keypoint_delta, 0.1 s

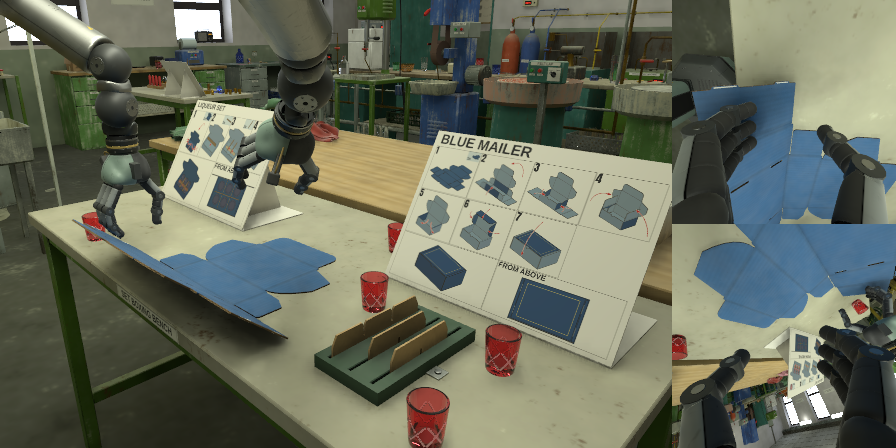R -111 232 890, -30 73 61, -95 -31 -9, 80, tips 0 -50 145, 23 48 147, 0 48 147, -23 48 147. L -418 359 1032, 1 100 -1, 72 0 70, 71, tips 0 49 146, 23 -39 147, 0 -40 147, -23 -40 147. Base. Camera 1220, 0 33 94, 100 1 0

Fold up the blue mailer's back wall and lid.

R515511516494498501509481525t500500500i500500500m500500500r500500500 L484528487491501493506500508t500493499i500503499m500502500r500502500 B500500500
